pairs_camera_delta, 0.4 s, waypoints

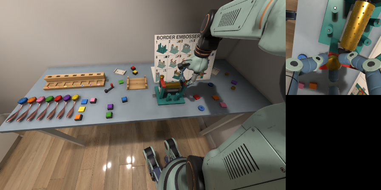R 236 -73 505, -1 62 78, 14 -77 62, 19, tips 0 -18 146, 15 9 146, -14 9 146. Base. Camera 508, 0 -60 -80

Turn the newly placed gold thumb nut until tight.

position x=-1 y=+0 z=+0 rotation rx=-0.5 ry=+31.1 rz=+39.3 grip=-14 thumb thumb_x=+0 thumb_y=+20 thumb_z=-10 index index_x=-22 index_y=-12 index_z=-14 middle middle_x=+22 middle_y=-15 middle_z=-15 | base forward=+0 left=+1 turn_left=+0.0
